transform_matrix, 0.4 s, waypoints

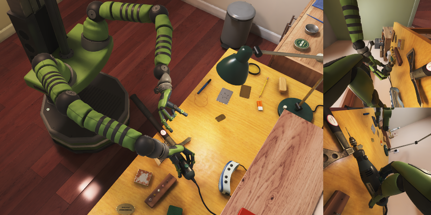R 916 -395 851, 57 -20 -80, 34 94 1, 46, tips 13 12 148, 24 73 145, 6 74 145. L 802 -217 904, 85 -25 -47, 12 95 -30, 85, tips 15 28 141, 15 -111 144, 7 -33 81. Camera 1060 -940 2118, -24 51 -82, 89 46 2
right matrix: -0.748 0.343 0.568 0.916 0.280 0.939 -0.198 -0.395 -0.601 0.011 -0.799 0.851; gripper: 0.046; thumb: 0.013 0.012 0.148; index: 0.024 0.073 0.145; middle: 0.006 0.074 0.145
left matrix: -0.518 0.119 0.847 0.802 -0.197 0.947 -0.253 -0.217 -0.832 -0.298 -0.467 0.904; gripper: 0.085; thumb: 0.015 0.028 0.141; index: 0.015 -0.111 0.144; middle: 0.007 -0.033 0.081

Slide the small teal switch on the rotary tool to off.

right matrix: -0.628 0.639 0.444 0.950 0.512 0.769 -0.383 -0.387 -0.586 -0.013 -0.810 0.836; gripper: 0.031; thumb: 0.016 0.045 0.147; index: 0.020 0.044 0.134; middle: 0.005 0.057 0.139
left matrix: -0.521 0.118 0.846 0.788 -0.197 0.947 -0.253 -0.168 -0.831 -0.298 -0.470 0.922; gripper: 0.084; thumb: 0.015 0.027 0.141; index: 0.015 -0.110 0.144
